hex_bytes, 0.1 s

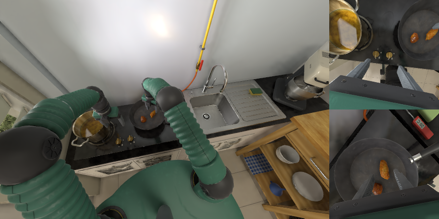R -90 753 498, 0 100 0, 92 0 -38, 58. L -287 635 316, 0 100 0, 100 0 10, 82. Base. Camera 1611, 0 83 55, 100 0 0

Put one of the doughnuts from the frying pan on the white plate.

7E780588F800800800790800800800800800800412800800800
